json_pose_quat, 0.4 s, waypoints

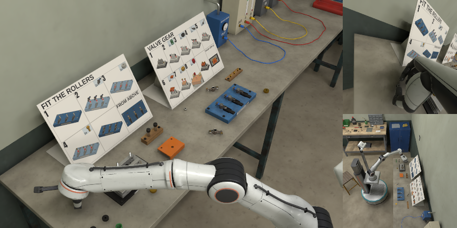R 721 394 9, 6 6 -100, 76 -65 1, 9, tips 24 45 154, 25 88 156, 9 62 103, -14 58 91, -30 56 82. Base. Camera -52 740 1099, 51 -54 -67, -72 -69 0
{"arm": {"position": [0.721, 0.394, 0.009], "rotation": [0.015, -0.908, -0.417, -0.042], "gripper": 0.009, "thumb": [0.024, 0.045, 0.154], "index": [0.025, 0.088, 0.156], "middle": [0.009, 0.062, 0.103], "ring": [-0.014, 0.058, 0.091], "little": [-0.030, 0.056, 0.082]}, "base": [0.000, 0.000, 0.000]}

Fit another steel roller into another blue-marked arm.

{"arm": {"position": [0.721, 0.394, -0.001], "rotation": [0.015, -0.908, -0.416, -0.041], "gripper": 0.007, "thumb": [0.024, 0.046, 0.154], "index": [0.025, 0.087, 0.155], "middle": [0.009, 0.062, 0.101], "ring": [-0.014, 0.058, 0.090], "little": [-0.029, 0.056, 0.081]}}
